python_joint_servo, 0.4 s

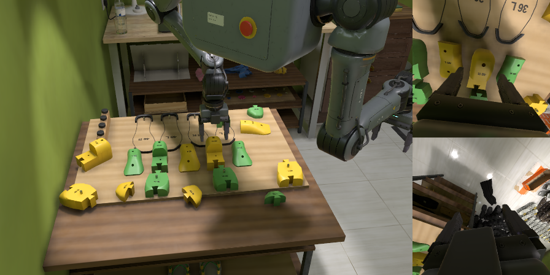R joints -1 0 4 101 1 -100 -5, 425 -277 162, 0 0 -100, 0 -100 0, 94. L joints 37 58 -111 126 -37 -57 3, 114 227 111, 0 0 -100, 76 -65 0, 78. Torso joints 637. Base. Camera -768 -568 892, 61 57 -55, 68 -73 -1
right.servo_j([-0.020, 0.002, 0.072, 1.760, 0.019, -1.741, -0.091])
right.gripper.move(0.094)
left.servo_j([0.652, 1.012, -1.934, 2.202, -0.641, -0.994, 0.053])
left.gripper.move(0.078)
torso.move(0.637)
base.move(0.000, 0.000, 0.000)

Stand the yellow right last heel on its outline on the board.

right.servo_j([-0.020, 0.002, 0.073, 1.761, 0.019, -1.741, -0.091])
left.servo_j([0.643, 0.997, -1.940, 2.169, -0.603, -0.983, 0.021])
